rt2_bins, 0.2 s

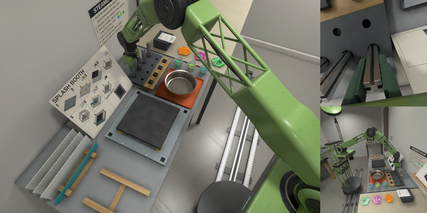R 1037 -96 82, 0 0 -100, -30 95 0, 22. Base. Camera 365 386 938, 36 -40 -84, -72 -69 2

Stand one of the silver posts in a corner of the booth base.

0 128 128 128 128 128 128 255 128 128 128
